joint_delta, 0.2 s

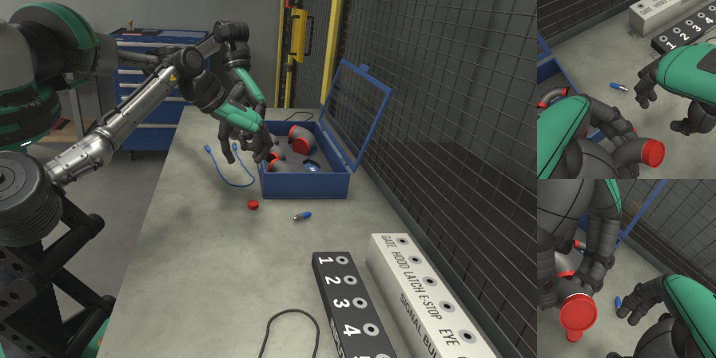R joints 74 17 -61 100 42 -83 48, 533 69 148, 3 10 -99, 93 37 7, 38, tips 15 20 124, 24 73 126, 6 73 125, -10 40 66, -21 39 59. L joints 71 54 -49 107 84 -83 57, 495 138 177, -32 -46 -83, -94 6 34, 18, tips 12 -34 123, 24 -66 126, 6 -68 126, -10 -43 56, -22 -42 51. Torso joints 241. Base. Camera 685 -641 462, -12 89 -45, 99 16 5

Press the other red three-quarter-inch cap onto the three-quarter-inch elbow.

R517426464417478494494499t500500500i500501500m500501500r500500500l500500500 L498580519554476495401485t507470486i498516496m499517493r500500500l501500500 B500500500
